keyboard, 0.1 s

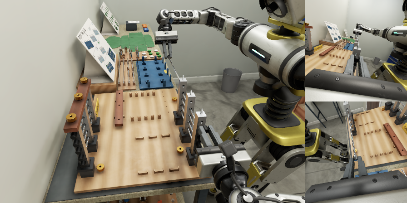R 73 367 919, 9 71 -70, -99 0 -13, 12. L 141 367 388, -13 0 99, 99 0 13, 14. Base. Camera 1419, 0 57 82, 100 1 0

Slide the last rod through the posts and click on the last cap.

R> s2 x12 L> x14
